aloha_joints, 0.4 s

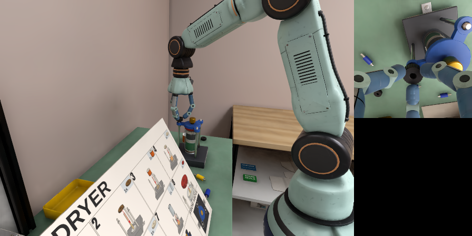R joints 26 7 101 5 63 -166, 388 -186 183, 0 0 -100, -74 67 0, 23, tips 0 -19 146, 18 9 147, -17 9 146. Torso joints 223. Base. Camera 203 543 448, 24 -91 -35, -96 -27 3
[0.457, 0.115, 1.768, 0.085, 1.104, -2.900, 0.16, 0.000, -0.019, 0.146, 0.018, 0.009, 0.147, -0.017, 0.009, 0.146, 0.223, 0.000, 0.000, 0.000]

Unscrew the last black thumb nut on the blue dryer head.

[0.457, 0.112, 1.763, 0.083, 1.111, -2.280, 0.17, 0.000, -0.021, 0.146, 0.018, 0.010, 0.147, -0.017, 0.010, 0.147, 0.223, 0.000, 0.000, 0.000]
